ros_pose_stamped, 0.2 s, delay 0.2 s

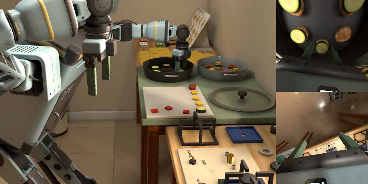R 339 -366 311, 0 0 -100, 0 100 0, 110. L 481 619 37, -1 -1 -100, 51 86 -1, 50. Base. Camera 606 -1213 629, -18 91 -36, 98 19 0
right_pose: {position: {x: 0.3387, y: -0.3656, z: 0.3106}, orientation: {x: 0.000, y: 1.000, z: 0.000, w: 0.000}}
right_gripper: {position: 0.1100}
left_pose: {position: {x: 0.4814, y: 0.6188, z: 0.0374}, orientation: {x: -0.262, y: -0.965, z: 0.004, w: 0.002}}
left_gripper: {position: 0.0502}
base: {forward: 0.0000, left: 0.0000, turn_left: 0.000}

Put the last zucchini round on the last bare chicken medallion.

right_pose: {position: {x: 0.3387, y: -0.3655, z: 0.3105}, orientation: {x: 0.000, y: 1.000, z: 0.000, w: 0.000}}
left_pose: {position: {x: 0.4829, y: 0.6132, z: 0.0650}, orientation: {x: -0.262, y: -0.965, z: 0.004, w: 0.002}}
left_gripper: {position: 0.0542}
base: {forward: -0.0002, left: 0.0000, turn_left: 0.000}
